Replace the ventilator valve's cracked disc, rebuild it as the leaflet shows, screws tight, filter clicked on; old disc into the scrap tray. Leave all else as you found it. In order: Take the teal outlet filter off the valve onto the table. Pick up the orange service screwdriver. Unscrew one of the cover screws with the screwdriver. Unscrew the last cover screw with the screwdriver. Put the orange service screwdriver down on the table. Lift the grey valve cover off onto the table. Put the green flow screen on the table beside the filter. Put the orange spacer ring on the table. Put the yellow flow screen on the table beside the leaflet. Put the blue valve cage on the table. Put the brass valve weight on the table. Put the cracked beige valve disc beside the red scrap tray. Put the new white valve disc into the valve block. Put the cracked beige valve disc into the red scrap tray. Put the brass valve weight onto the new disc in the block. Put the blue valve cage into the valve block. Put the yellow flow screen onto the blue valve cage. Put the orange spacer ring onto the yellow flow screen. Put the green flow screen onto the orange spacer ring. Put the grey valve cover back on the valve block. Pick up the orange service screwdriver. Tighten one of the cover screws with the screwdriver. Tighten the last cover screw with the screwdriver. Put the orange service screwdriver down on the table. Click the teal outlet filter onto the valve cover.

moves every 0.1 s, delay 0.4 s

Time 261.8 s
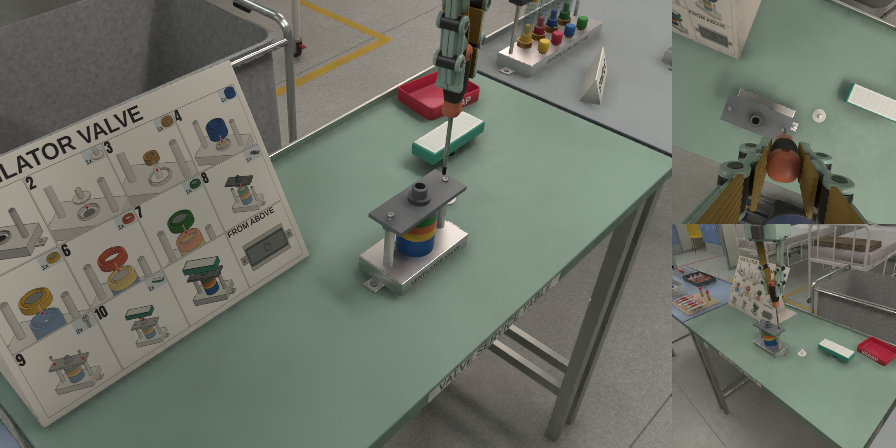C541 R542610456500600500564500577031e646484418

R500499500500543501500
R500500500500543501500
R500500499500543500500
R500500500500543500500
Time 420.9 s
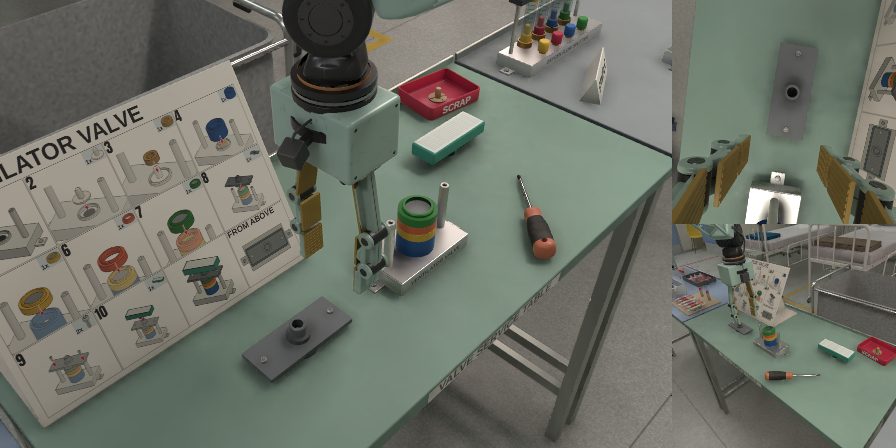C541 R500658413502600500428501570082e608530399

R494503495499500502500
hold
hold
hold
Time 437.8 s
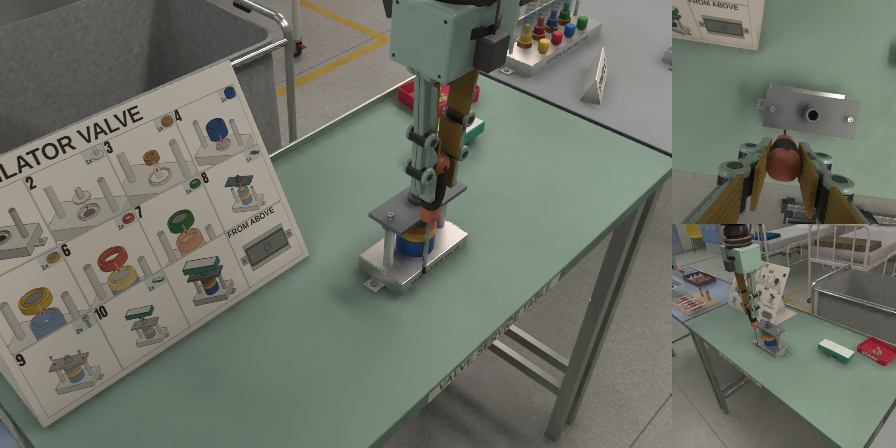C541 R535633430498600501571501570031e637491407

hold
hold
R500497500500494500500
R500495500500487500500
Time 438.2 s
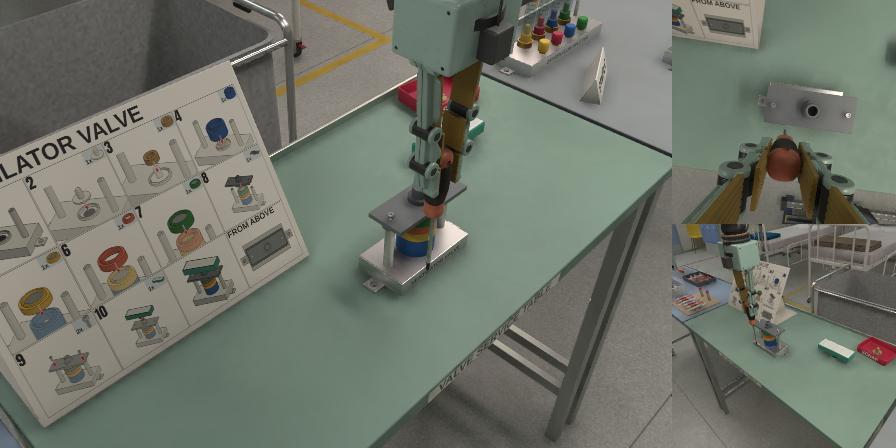C541 R535631430500600500571500570031e637490407

R500491500500477500500
R500489500500468500500
R500486499500462499500
R500486499500461499500
R500486499500461499500
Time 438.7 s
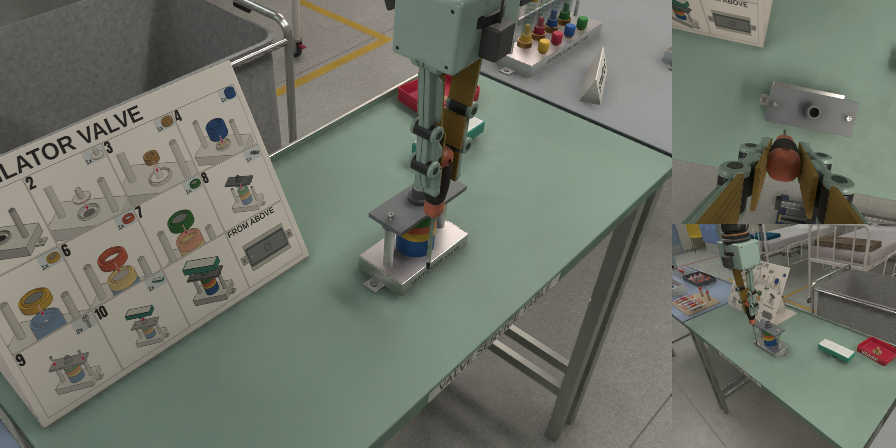C541 R535630430500600500562500579031e637490406

R500486500500460500500
R500486500500460500500
R500486500500460500500
R500486499500461500500
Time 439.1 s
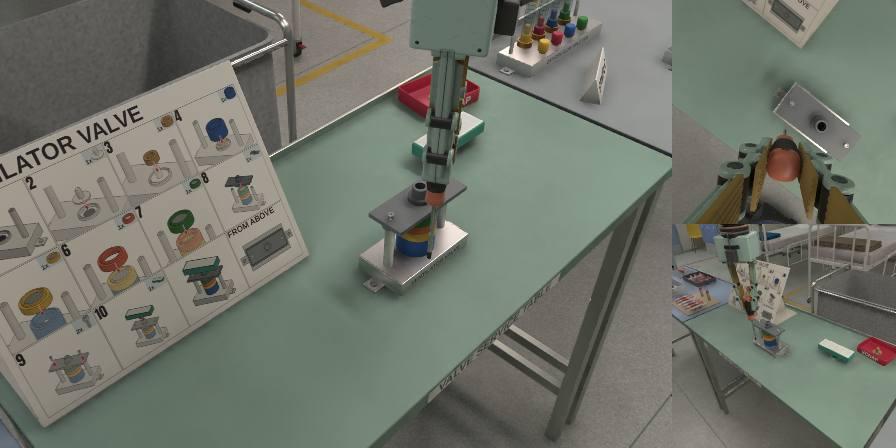C541 R535624429500600500513500599031e639488406

R500485499500461500500
R500485500500461500500
R500485500500460499500
R501486500500460499500
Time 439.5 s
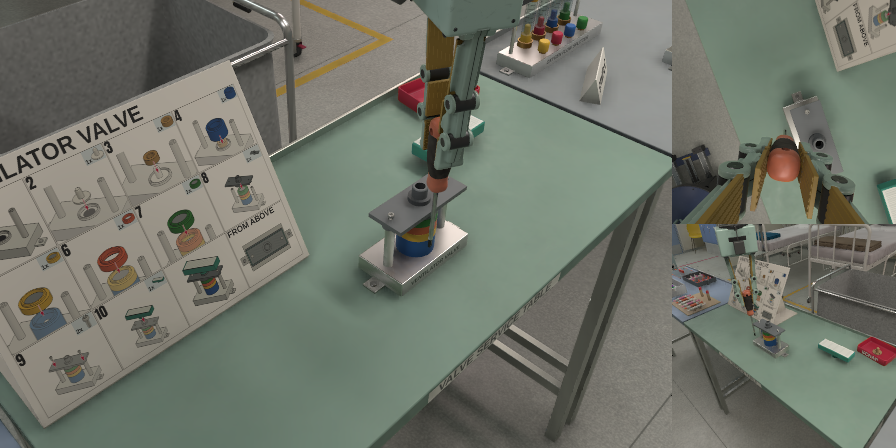C541 R535619429500600500457500590031e641486405

R501486500500461500500
R500485500500460500500
R499485500500460500500
R495490501500461500500
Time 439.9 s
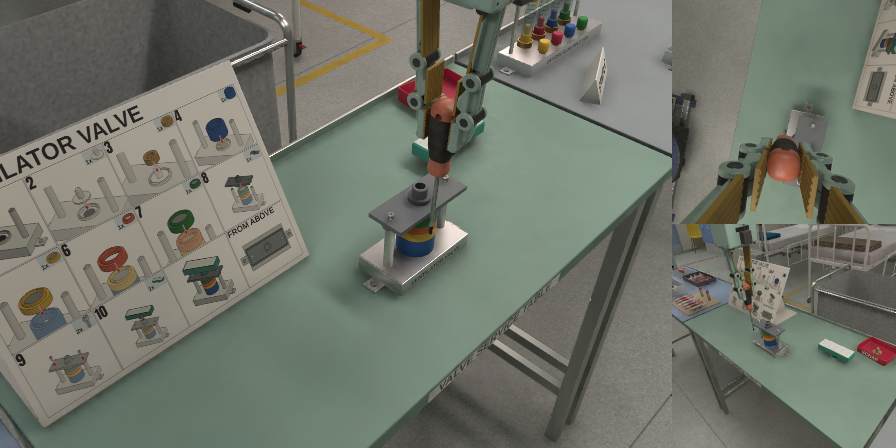C541 R535612429500600500415500553031e642484405

R491494504500461500500
R486498506500460500500
R484500507500460500500
R483502508500461500500
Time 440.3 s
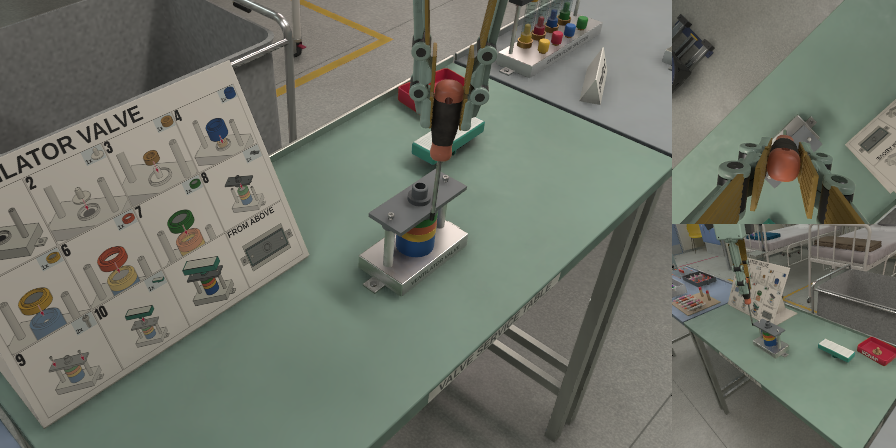C541 R535607429500600500400500498031e644483405

R483502508500462500500
R484501507500464501500
R487501506500469501500
R491500504500478501500
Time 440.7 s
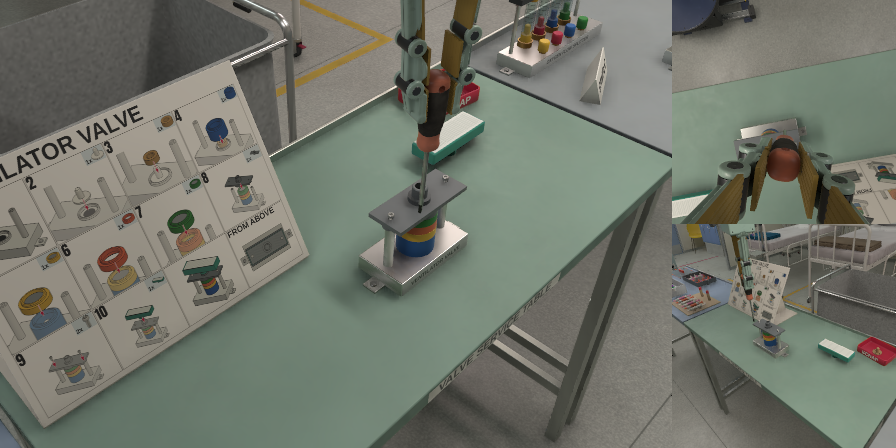C541 R530606431501600500417500444031e639488407

R494500503500486501500
R497500501
R499500501500498501500
R500500500
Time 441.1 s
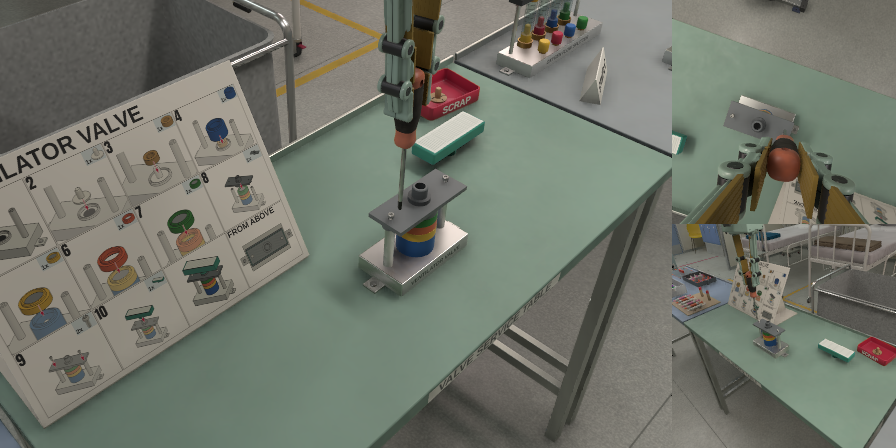C541 R523606434501600500453500412031e634493408

hold
hold
hold
R500504501
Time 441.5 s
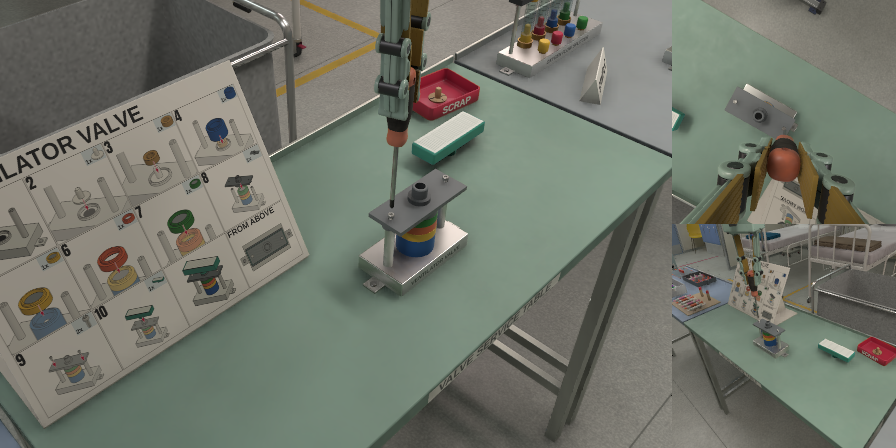C541 R522606435500600500461500408031e634494409

R500507502500499500500
R500509502
R500506501
R500505500
R500505500501503500500
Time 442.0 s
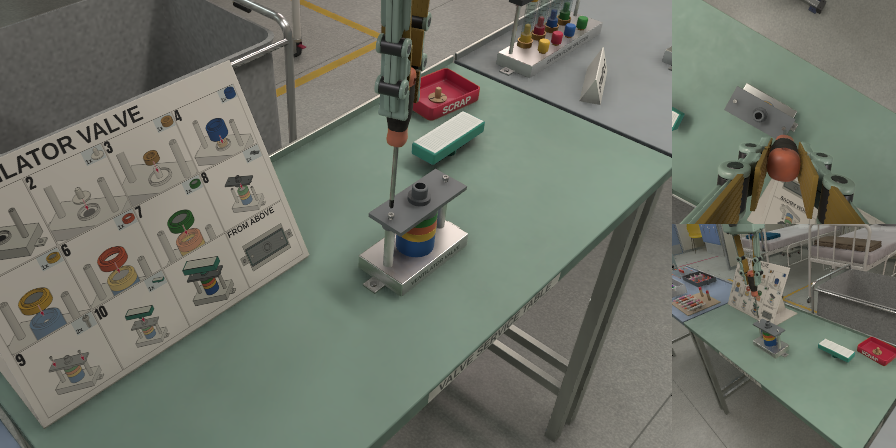C541 R522607435500600500460500408031e634494409

R500504500501517500500
R500503500500533500500
R500503500500542500500
R500503500500544500500
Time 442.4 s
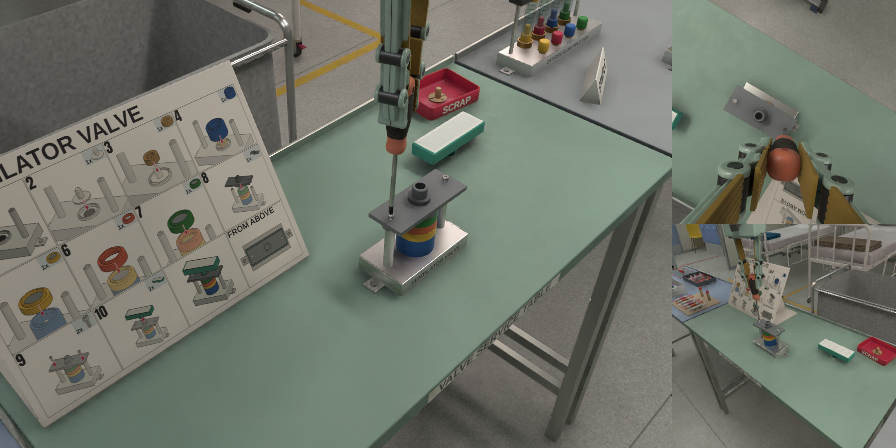C541 R522610435500600500461500408031e633495409

R500503499501543500500
R500503500500543500500
R500503500500543500500
R500503500500543500500
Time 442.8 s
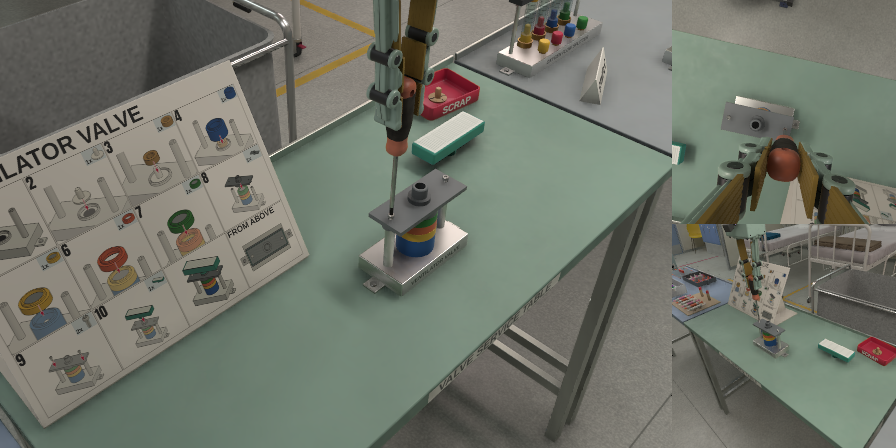C541 R522610435500600500424500435031e633495409

R500503499501544500500
R499503499501544500500
R499503500500544500500
R499503500500543500500
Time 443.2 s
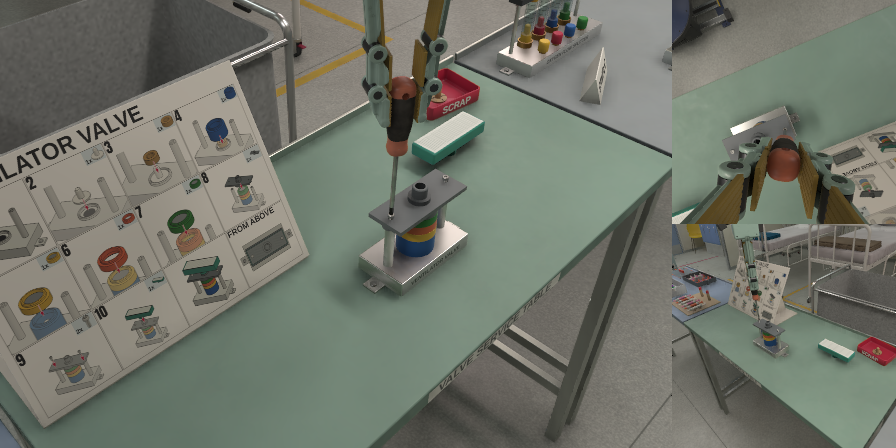C541 R523610435500600499400500490031e634494409

R499503500500543500500
R500503500500543500500
R499503500500543500500
R499503500500544500500
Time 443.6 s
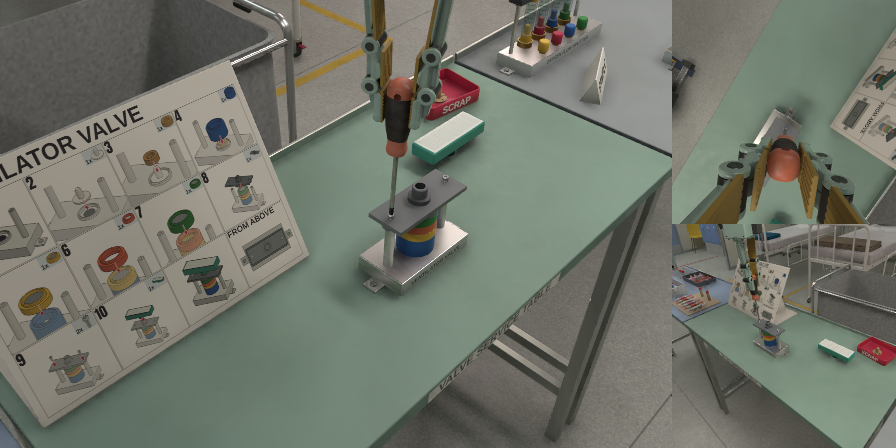C541 R522610434500600500413500550031e633494409

R499503500500544500500
R499503500500544500500
R499503500500543500500
R499503500500543500500
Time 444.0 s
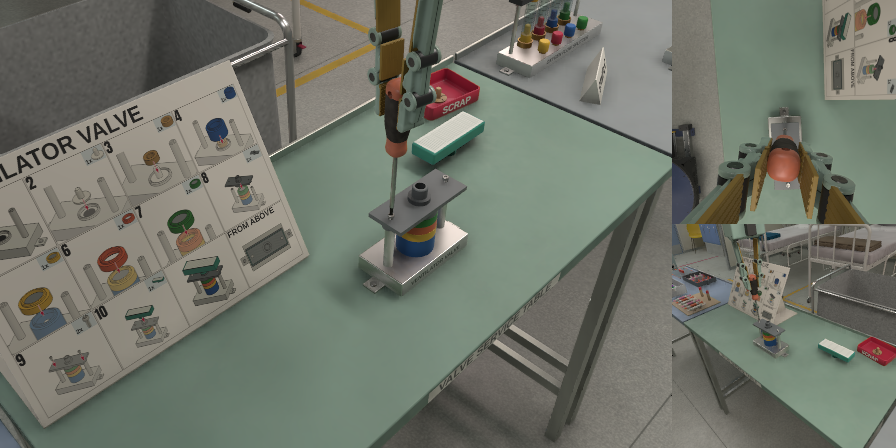C541 R522610434500600500458500591031e633494409

R499503500500543500500
R499503501500544500500
R499503501500544500500
R499503501500543500500
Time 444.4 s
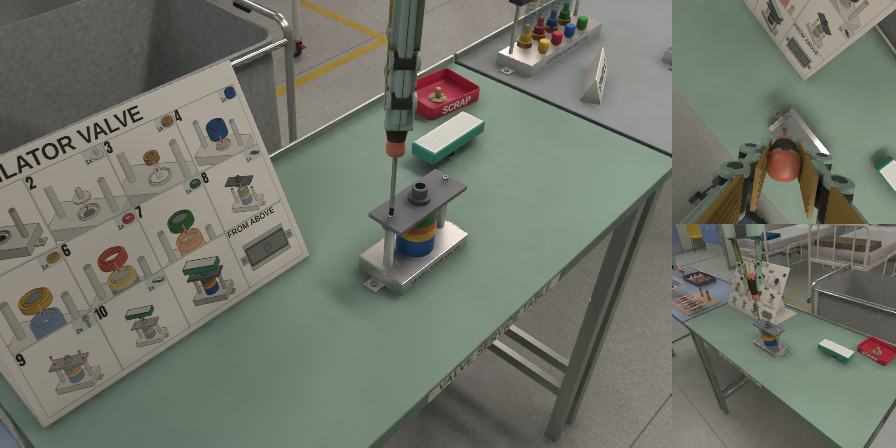C541 R522610434500600500518500598031e633495408

R500503501500543500500
R499503501500543500500
R499503501500544500500
R500503500500544500500
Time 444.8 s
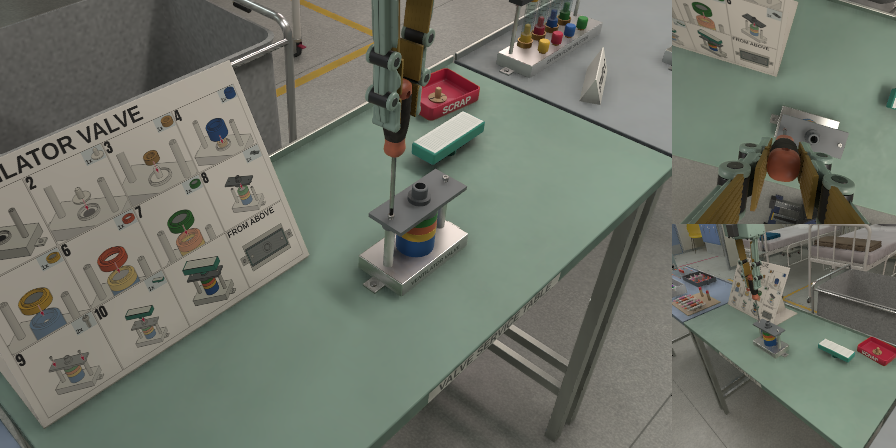C541 R522610434500600500572500569031e633495409

R500503501500543500500
R500503501500543500500
R500503501500543500500
R501503500501544501500
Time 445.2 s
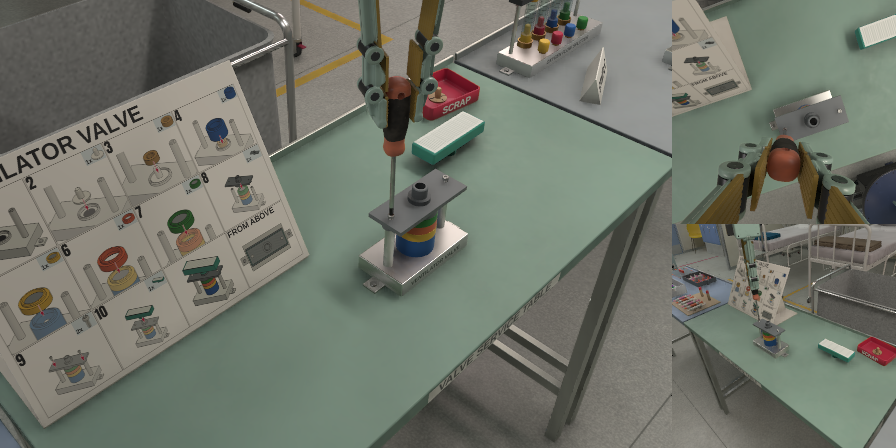C541 R521610435500600500599500515031e632496409

R500503501500544500500
R501503501500543500500
R500503501500541500500
R501503500501528501500
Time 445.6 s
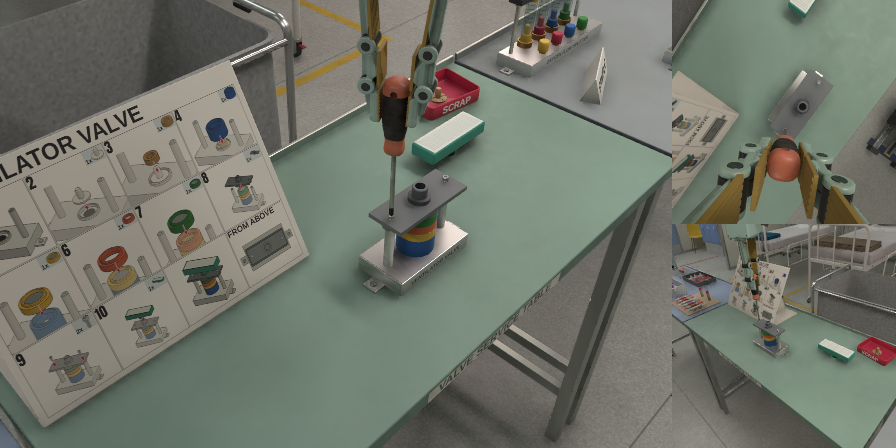C541 R521610435500600500590500455031e632496409

R500503500501512500500
hold
hold
R501499500
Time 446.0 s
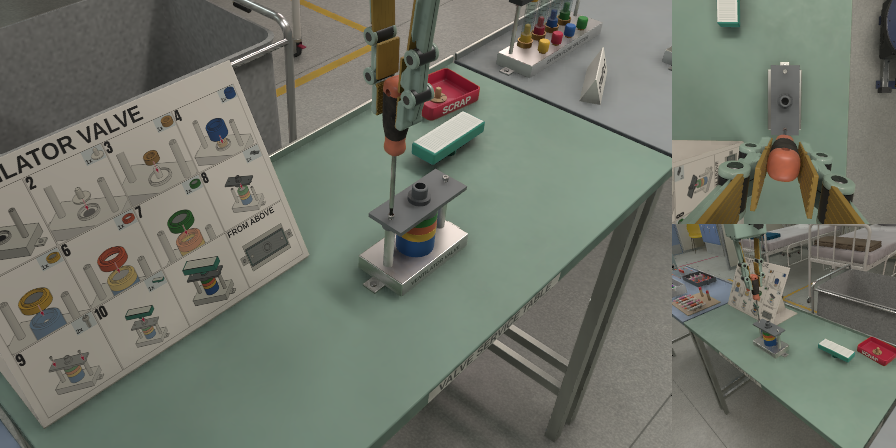C541 R522610435500600500550500413031e633495409

R501495500500498501500
R500494500500483500500
R500496500500467500500
R500500500500458500500
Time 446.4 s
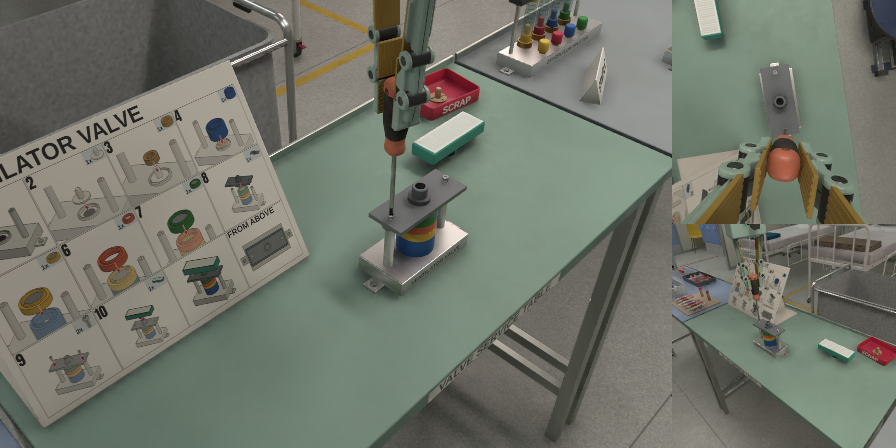C541 R522610435500600500546500411031e633495409

R500500500500457500500
R500499500500458500500
R500500500500458500500
R501500500500457500500
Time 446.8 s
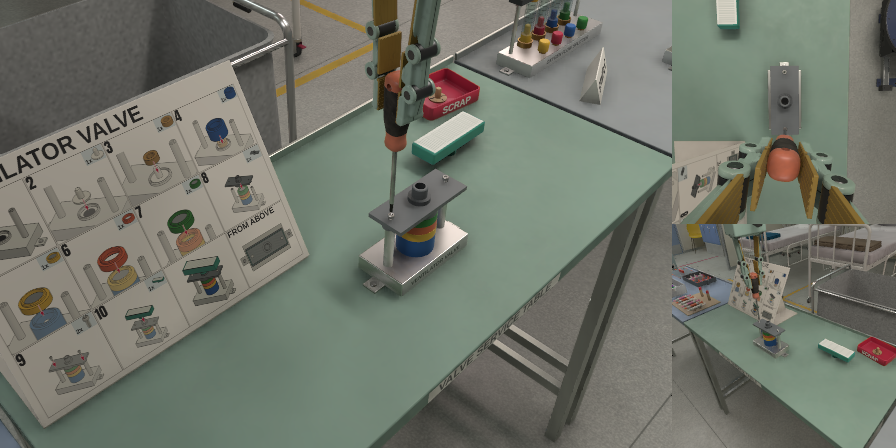C541 R522609435500600500571500429031e633495409

R501500500500457500500
R500499500500457500500
R500500500500457500500
R500500500500457500500
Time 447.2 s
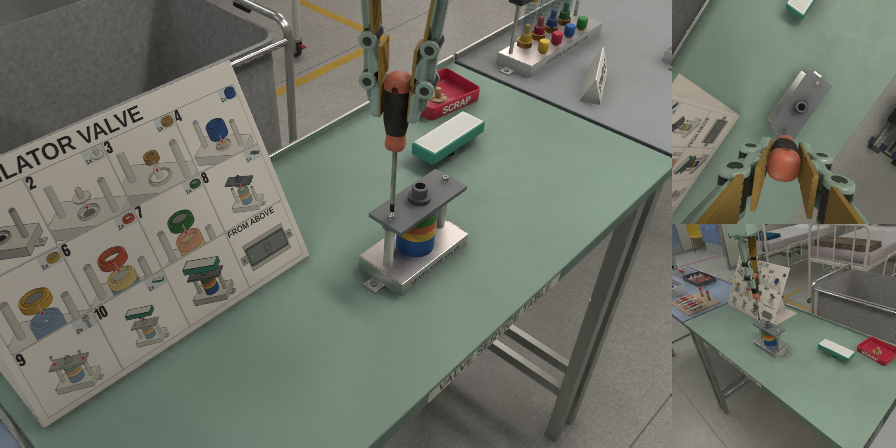C541 R522609435500600500599500483031e633495409

R500500500500457500500
R500499500500457500500
R500500500500457500500
R500500500501457500500
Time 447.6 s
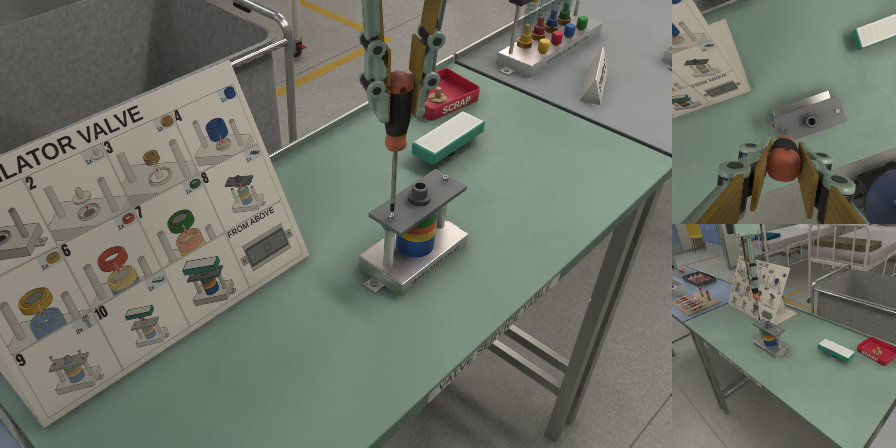C541 R522609435500600500590500544031e633495409

R500500500501457500500
R501499499500457500500
R501500500500457500500
R500500500500457500500
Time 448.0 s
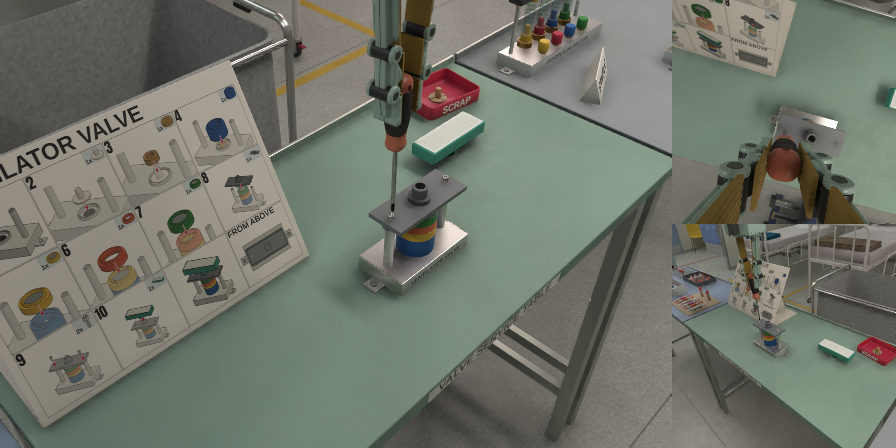C541 R522609435500600500548500588031e633495409

R500500500500457500500
R500499500500457500500
R501500500500457500500
R500500500500457500500
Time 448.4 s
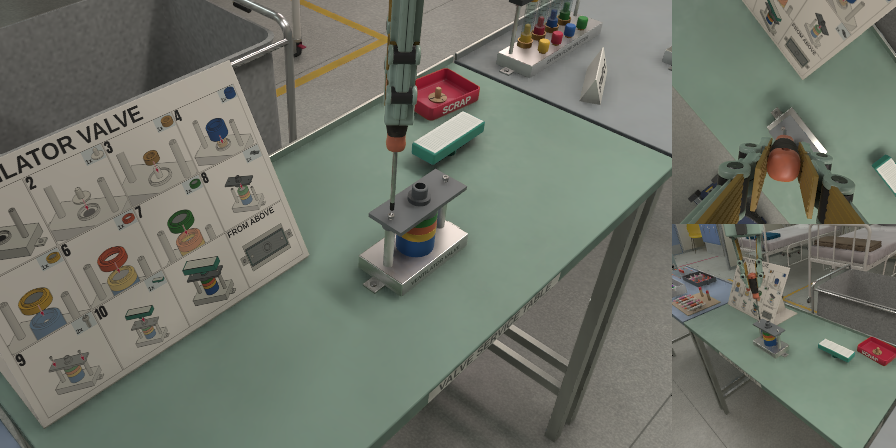C541 R522609435500600500487500599031e633494409

R500500500500457500500
R500499500500457500500
R501499500500457500500
R500500500500457500500
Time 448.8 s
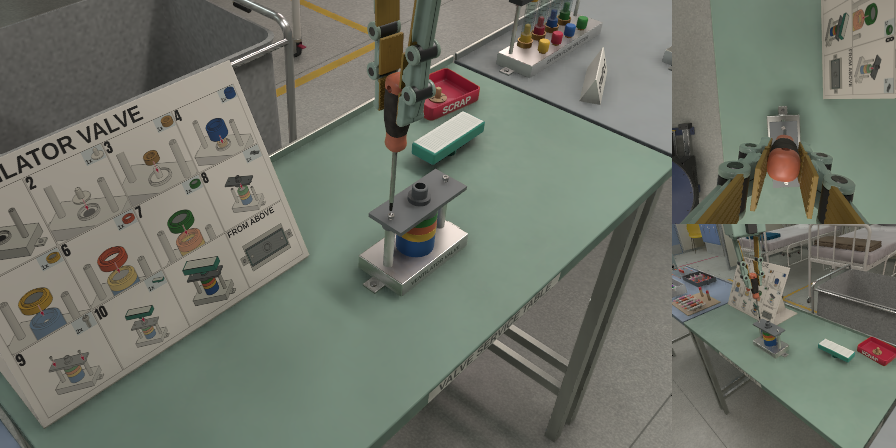C541 R522609435500600500432500573031e634494409

R500500500500457500500
R500500500500457500500
R501499500500457500500
R500500500500458500500
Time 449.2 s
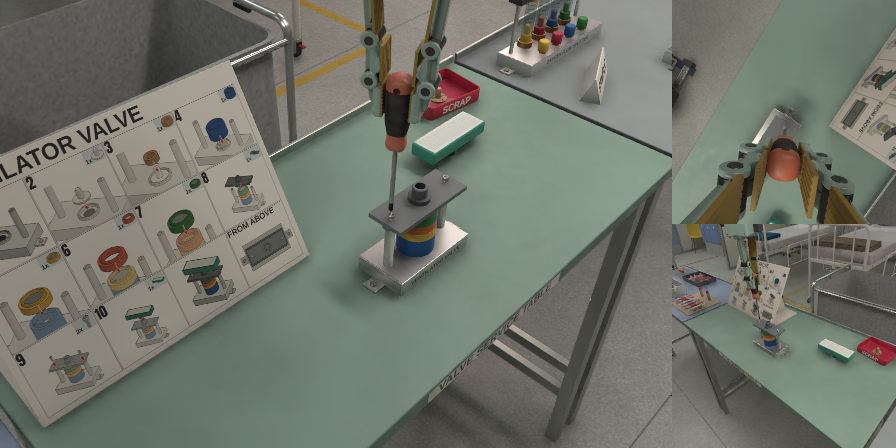C541 R522609435500600500402500520031e634494409

R500503500500471500500
R500508500
R500507499500511500500
R500503500500530500500
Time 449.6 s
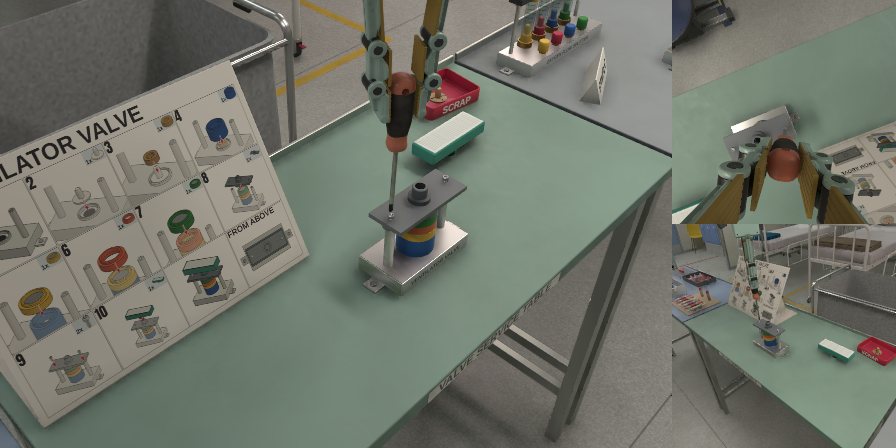C541 R522609435500600500409500460031e634494409

R500503499500541500500
R500503500500544500500
R500503499500544500500
R499503500500545499500
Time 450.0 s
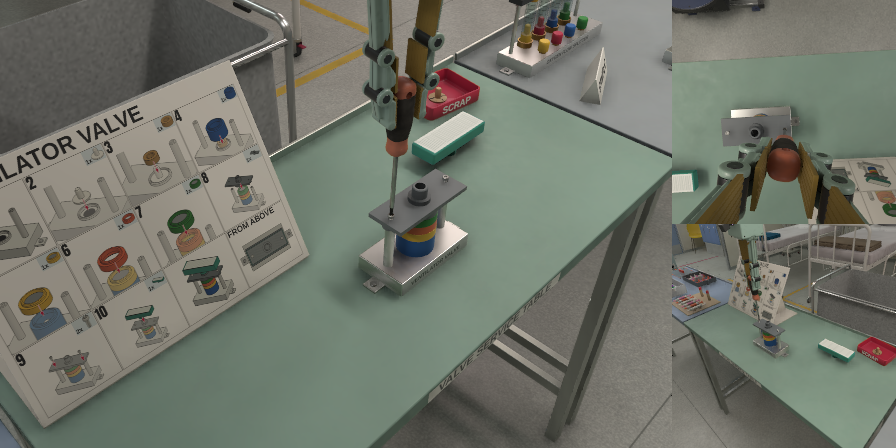C541 R523610435500600500411500454031e633494409

R499503500500545500500
R500503499500544500500
R500503499500544500500
R499503500500544500500
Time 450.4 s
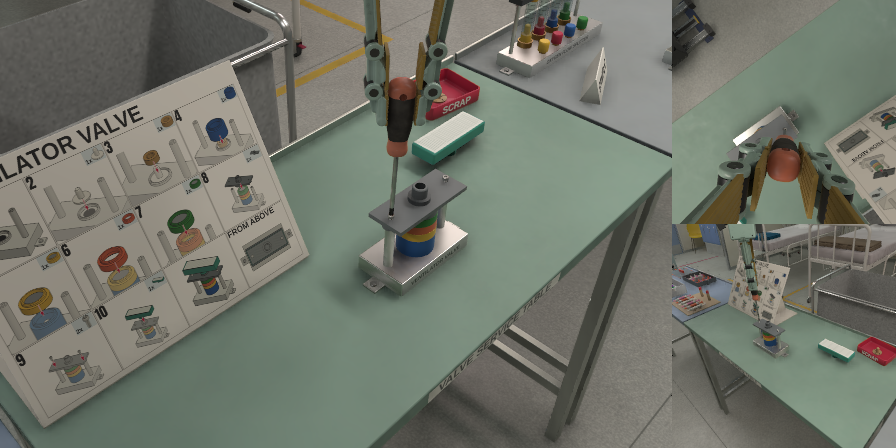C541 R523610435500600500401500513031e633494409

R499503500500544499500
R499503500500544500500
R499503500500544500500
R499503500500544500500
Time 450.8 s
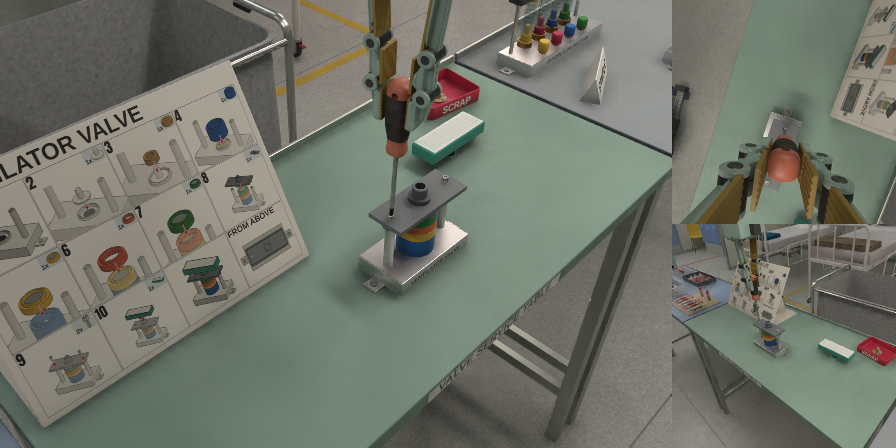C541 R522610434500600500427500569031e633494408

R498503500500544500500
R499503500500545500500
R499503500500544500500
R499503501500544500500
